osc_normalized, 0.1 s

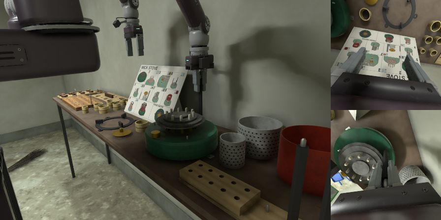R 543 -66 199, 0 0 -100, 95 -30 0, 15. L 478 296 338, 0 0 -100, 0 100 0, 94. Base. Camera -36 -625 352, 57 77 -28, 80 -60 -6

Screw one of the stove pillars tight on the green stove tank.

[0.002, 0.000, -0.001, -0.001, 0.000, -0.184, 1.00, 0.000, 0.000, 0.000, 0.000, 0.000, 0.000, -1.00, 0.000, 0.000, 0.000]
